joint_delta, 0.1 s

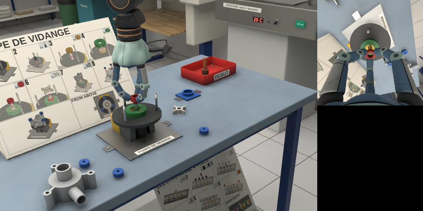R joints -30 33 84 -5 55 -87, 478 280 124, 0 0 -100, -49 87 0, 19, tips 0 -16 147, 16 9 146, -15 8 147. Torso joints 274. Base. Camera -247 751 514, 72 -54 -44, -62 -78 -5

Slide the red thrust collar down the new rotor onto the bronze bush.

R500504503500493500485t500509496i490494495m510493494
